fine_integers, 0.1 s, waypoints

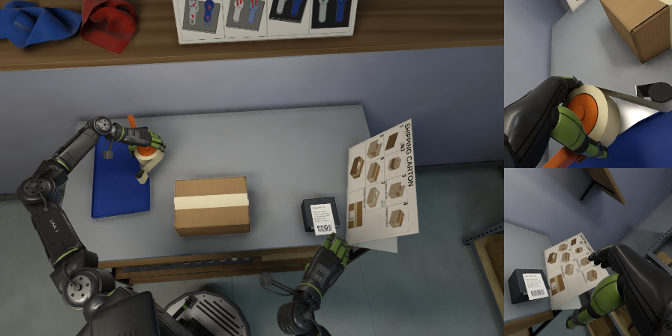R 469 -212 331, 50 -1 -87, 87 0 50, 96, tips 15 -13 123, 21 105 124, 4 106 125, -13 107 122, -28 103 103. L 475 533 107, 2 0 -100, -73 69 -2, 96, tips 14 10 123, 21 -108 121, 4 -109 125, -12 -106 122, -28 -103 103. Base. Camera 203 -155 1237, 36 25 -90, 58 -81 1
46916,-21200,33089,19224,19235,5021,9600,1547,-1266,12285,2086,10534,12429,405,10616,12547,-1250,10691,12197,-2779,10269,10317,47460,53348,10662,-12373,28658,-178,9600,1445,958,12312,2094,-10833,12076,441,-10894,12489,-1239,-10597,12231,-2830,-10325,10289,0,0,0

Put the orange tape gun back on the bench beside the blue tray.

46843,-21276,33103,19271,19219,5046,9600,1522,-1362,12257,2091,10538,12428,410,10613,12551,-1239,10616,12195,-2817,10422,10223,47491,53347,10778,-12349,28677,-95,8855,1188,-2063,12592,2048,-9962,12327,458,-9146,12629,-1076,-9340,12460,-2854,-10481,10250,1657,-1019,-824
